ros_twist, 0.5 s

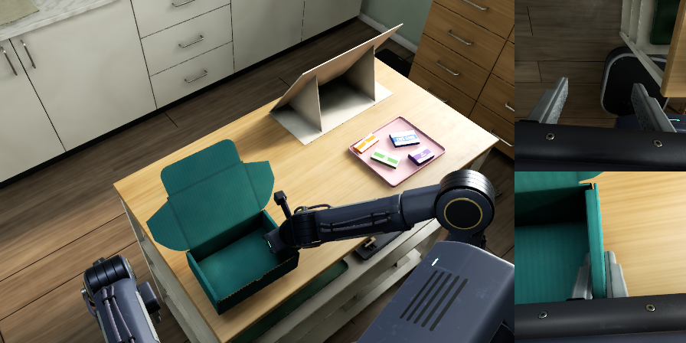R 462 -57 924, 51 5 -86, 9 -100 0, 9. L 365 328 1002, 0 0 -100, 8 -100 0, 70. Base. Camera -51 261 1928, 56 -29 -77, -47 -89 0

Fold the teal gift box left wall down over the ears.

right_twist: {linear: {x: -0.001, y: 0.000, z: 0.001}, angular: {x: 0.00, y: 0.00, z: 0.00}}
right_gripper: {position: 0.000}
left_twist: {linear: {x: -0.001, y: 0.000, z: 0.000}, angular: {x: 0.00, y: 0.00, z: 0.00}}
left_gripper: {position: 0.070}
cmd_vel: {linear: {x: 0.037, y: -0.095}, angular: {z: 0.117}}
